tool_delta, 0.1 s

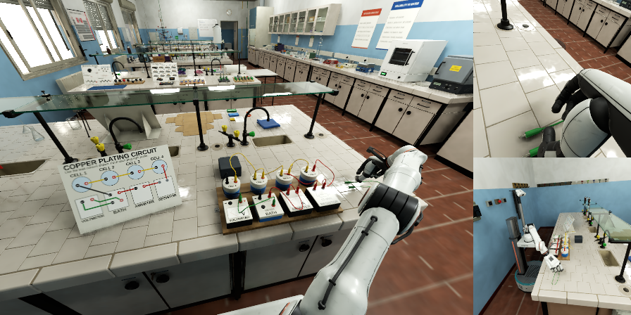R 656 649 715, -31 94 15, 59 6 81, 17, tips 24 40 155, 25 94 157, 8 62 105, -14 57 93, -31 55 85. Base. Camera 1599, 0 59 81, 100 0 0

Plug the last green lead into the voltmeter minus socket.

R502505509501500496499t500500500i500499500m500500500r500500500l500500500 B500500500
